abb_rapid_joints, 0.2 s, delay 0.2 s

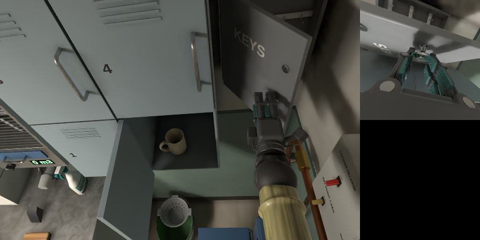R joints 151 11 41 92 -21 11 84, 870 162 417, 74 66 -10, -8 -6 -100, 34. Torso joints 792. Camera 458 -79 981, 31 53 -79, 72 -67 -16
MoveAbsJ [151.0,11.1,41.1,92.4,-20.6,11.3,83.9], vmax, fine, tool0;
g_MoveTo 34.1;
Set_torso [792.0];

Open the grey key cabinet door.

MoveAbsJ [155.5,9.9,41.1,96.9,-17.7,11.0,83.9], vmax, fine, tool0;
g_MoveTo 19.7;
